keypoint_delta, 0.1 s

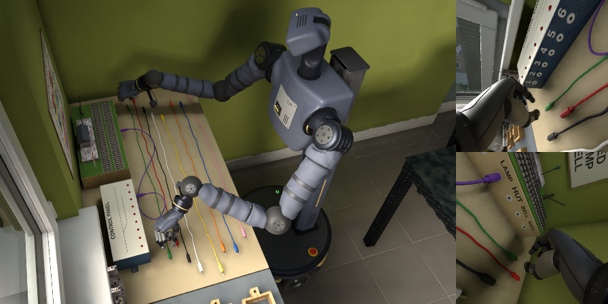R -386 1354 1461, -22 84 50, -94 -5 -33, 8, tips 15 30 124, 15 64 126, 6 43 74, -10 40 66, -21 40 59. L -139 1354 742, 14 84 -52, 94 5 34, 7, tips 14 -31 124, 15 -63 125, 6 -43 74, -10 -40 66, -21 -39 60. Base. Camera 1413, 4 76 65, 100 -5 0

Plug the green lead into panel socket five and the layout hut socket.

R503506496499496509491495505t500500500i500500500m500500500r500500500l500500500 L498508504508494492500493489t500500500i500500500m500500500r500500500l500500500 B500500500
